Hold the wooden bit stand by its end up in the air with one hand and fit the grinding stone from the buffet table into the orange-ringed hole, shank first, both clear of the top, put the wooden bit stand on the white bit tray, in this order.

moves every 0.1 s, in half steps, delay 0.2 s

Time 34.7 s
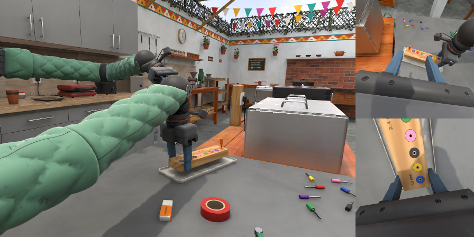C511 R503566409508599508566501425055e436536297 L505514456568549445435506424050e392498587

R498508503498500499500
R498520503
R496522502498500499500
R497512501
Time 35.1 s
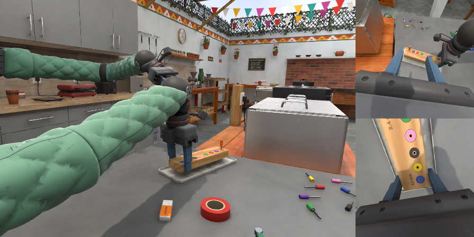C511 R503569409508599507566500425055e436537298 L505514456568549445435506424050e392498587

R497502501
R498498499
hold
hold
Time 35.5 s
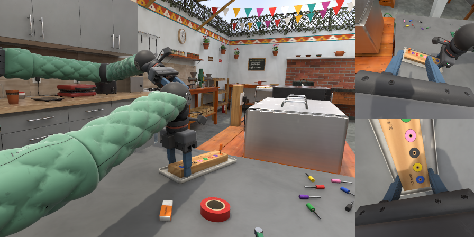C511 R503571409508599507566500425055e436537297 L505514456568549445435506424050e392498588

R499498502500500500511
hold
hold
hold
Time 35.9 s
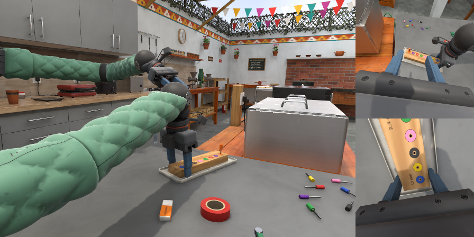C511 R503571409508599507566500425066e436537298 L505514456568549445435506424050e392498587

R497494501
R496478499
R494458498
R492432497
R492414497
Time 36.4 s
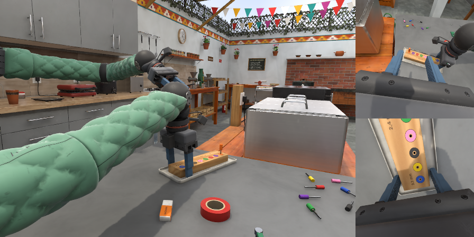C511 R503569409508599507566500425066e436536297 L505514456568549445435506424050e392498587

R492402497
R489404498e522454507
R492424497e521444502
R496446499e517458504
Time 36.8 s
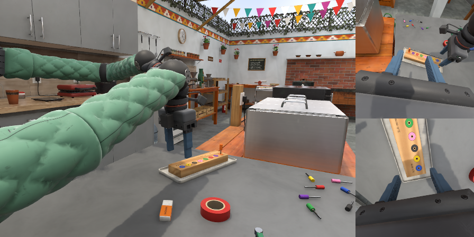C511 R502551408509599507566500425066e439528297 L505514456568549445435506424050e392498588

R496474499
R497490501
hold
hold
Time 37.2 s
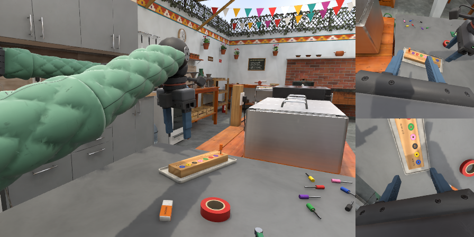C511 R501543408508599507566500425066e441522296 L505514456568549445435506424050e392498587

hold
hold
hold
hold
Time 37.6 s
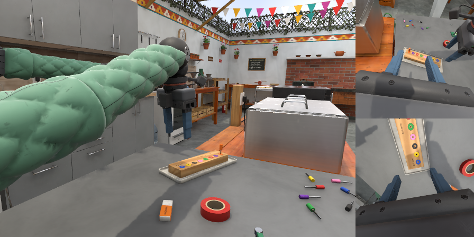C511 R501543407508599507566500425066e441522296 L505514456568549445435506424050e392498587

hold
hold
hold
hold
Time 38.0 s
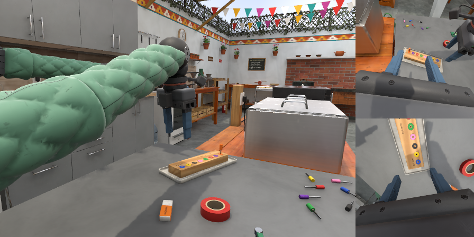C511 R501543407508599507566500425066e441522296 L505514456568549445435506424050e392498587

hold
hold
hold
hold
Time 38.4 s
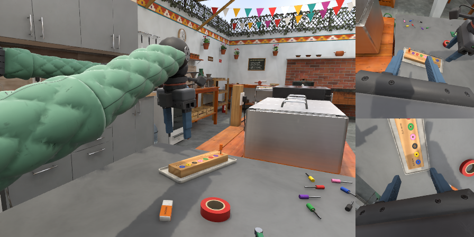C511 R501543407508599507566500425066e441522296 L505514456568549445435506424050e392498587

done
